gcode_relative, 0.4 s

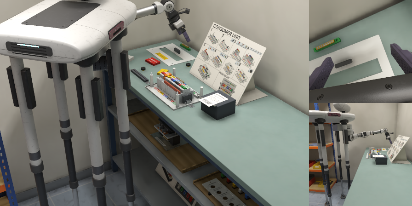R 891 -211 132, 30 -35 -89, -77 -64 -1, 110. Base. Camera -1425 -893 1077, 81 31 -50, 34 -94 -3

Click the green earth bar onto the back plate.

G91 G1 X87.7 Y34.3 Z-37.1 A-2.1 B-0.3 C5.6 S110.0
